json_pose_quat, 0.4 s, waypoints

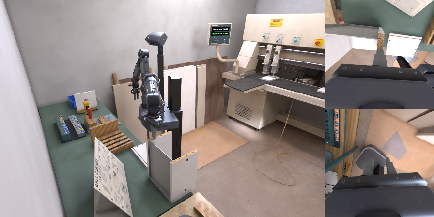R 152 -419 82, 0 0 -100, -71 -71 0, 34. L 193 700 303, 1 1 -100, 35 -94 -1, 0. Base. Camera 395 1665 946, -23 -87 -43, -97 26 -1
{"right": {"position": [0.152, -0.419, 0.082], "rotation": [0.002, -0.924, 0.383, 0.001], "gripper": 0.034}, "left": {"position": [0.193, 0.700, 0.303], "rotation": [0.004, -0.984, -0.179, -0.005], "gripper": 0.000}, "base": [0.000, 0.000, 0.000]}

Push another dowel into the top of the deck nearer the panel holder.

{"right": {"position": [0.152, -0.418, 0.083], "rotation": [0.001, -0.924, 0.383, 0.000]}, "left": {"position": [0.199, 0.686, 0.320], "rotation": [0.000, -0.981, -0.192, -0.002], "gripper": 0.020}}
